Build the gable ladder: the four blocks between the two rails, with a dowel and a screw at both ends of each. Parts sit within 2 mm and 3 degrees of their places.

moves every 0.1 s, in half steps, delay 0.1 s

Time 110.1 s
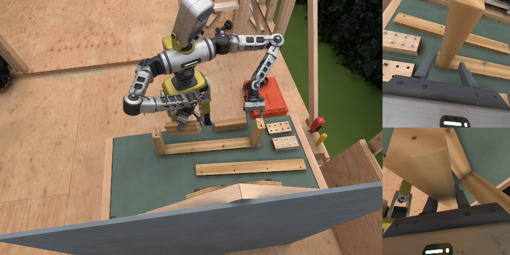C558 R469795426468593483467473410038e422722413 L574797428505562421400500493061e606741531

R548496497480522474500e520492501
R550498497480524474500
R550500497478524475500
R550498499479522477500
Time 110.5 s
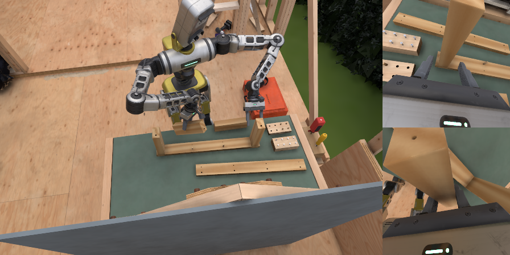C558 R479794425482595473447468422038e425720413 L574797428505562421400500493061e606741531

R550498499479522477500
R550498497478522475500
R550498495478522475500
R550496495478524475500
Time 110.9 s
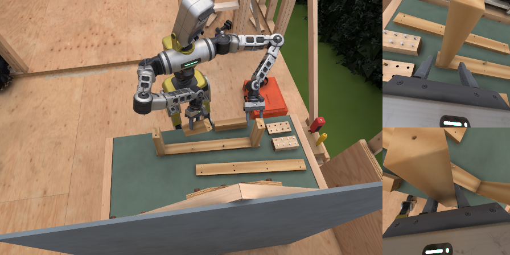C558 R490794425493591460429467437038e433720413 L574797428505562421400500493061e606741530

R548496497478524475500
R548496497478522475500
R548496497480522474500e552502511
R548496495480522474500
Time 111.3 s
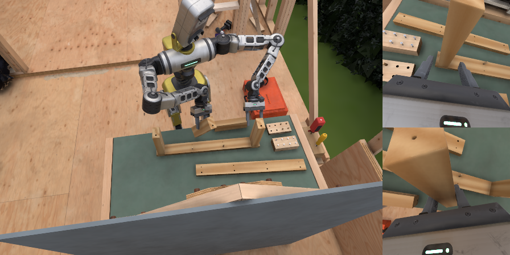C558 R501793424501585447415473456038e443721414 L574797428505562421400500493061e606741530

R548494495478522475500
R546494498479524477500
R546494498479524477500
R546496498478522475500
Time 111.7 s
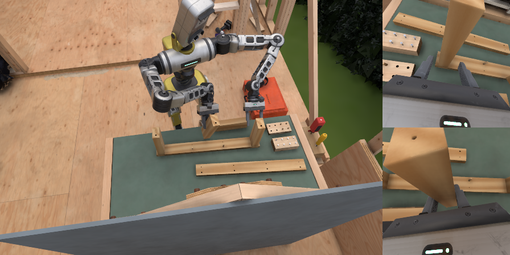C558 R511793423505575434405484475038e455723417 L574797428505562421400500493061e606741530

R544496498481520476500
R538494499483518478500
R528494498486514486500
R516498500491508491500
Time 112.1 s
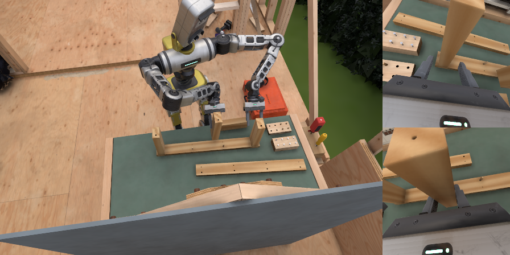C558 R519792422506564423400498490038e465726421 L574797428505562421400500493061e606741530

R506500499495504495500
R502498500
R500498500e503492504
hold
